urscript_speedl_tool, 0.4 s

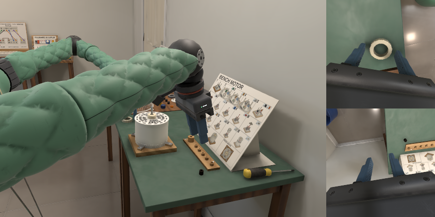R 101 300 612, 24 96 11, -39 -1 92, 40. L -173 514 1238, 0 100 0, -98 0 19, 72. Camera 540, 1 35 94, 100 -3 0

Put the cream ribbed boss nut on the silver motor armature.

speedl(in_tool([-0.001, 0.001, 0.001, 0.00, 0.00, 0.00]), a=5) # right
rq_move(163) # right
speedl(in_tool([0.000, 0.002, 0.013, 0.00, 0.00, 0.00]), a=5) # left
rq_move(89) # left
